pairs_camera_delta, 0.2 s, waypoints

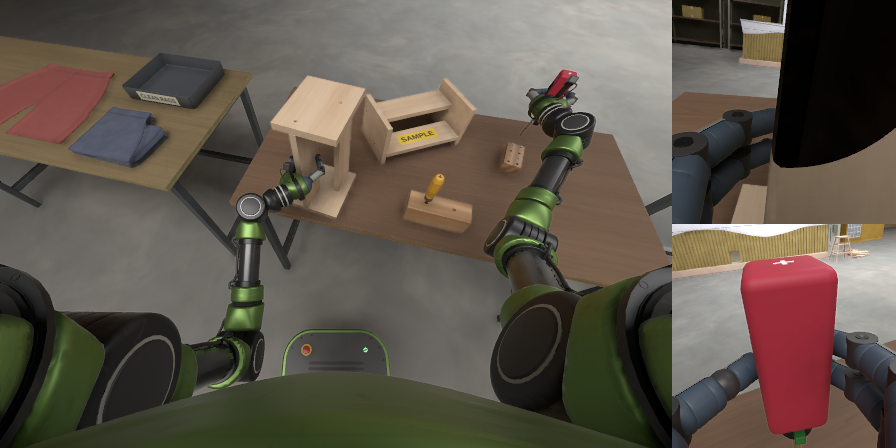R 663 -399 749, 58 -62 53, 81 50 -30, 35, tips 0 -22 142, 12 30 148, -12 30 148. L -73 -200 725, 35 -82 46, 94 29 -19, 11, tips 0 18 144, 12 -10 145, -12 -10 146. Base. Head 0 60. Camera 700, 0 -49 -87

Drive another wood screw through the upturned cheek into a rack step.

R: position x=+4 y=-1 z=+1 rotation rx=+0.3 ry=+0.4 rz=+0.9 grip=-15 thumb thumb_x=+0 thumb_y=+32 thumb_z=-17 index index_x=+0 index_y=-31 index_z=-11 middle middle_x=+0 middle_y=-32 middle_z=-11 | L: position x=+1 y=+3 z=+1 rotation rx=-0.2 ry=-0.1 rz=+0.5 grip=-11 thumb thumb_x=+0 thumb_y=-31 thumb_z=-16 index index_x=+0 index_y=+26 index_z=-15 middle middle_x=+0 middle_y=+27 middle_z=-15 | base forward=+0 left=+0 turn_left=+0.0 | head pan=-0.2 tilt=+0.0
